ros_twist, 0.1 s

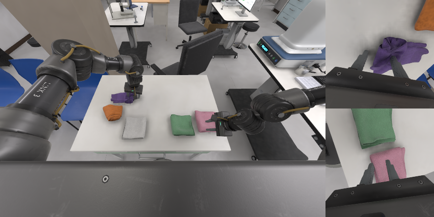R 357 -252 883, 31 31 -90, 94 0 33, 34. L 612 208 824, 14 25 -96, 0 97 25, 63. Base. Camera 119 0 1435, 53 0 -85, 0 -100 0

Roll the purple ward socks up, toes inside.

right_twist: {linear: {x: 0.000, y: 0.000, z: 0.000}, angular: {x: 0.00, y: 0.00, z: 0.00}}
right_gripper: {position: 0.034}
left_twist: {linear: {x: 0.002, y: 0.011, z: -0.013}, angular: {x: -0.06, y: 0.00, z: 0.09}}
left_gripper: {position: 0.056}
cmd_vel: {linear: {x: 0.000, y: 0.000}, angular: {z: 0.00}}
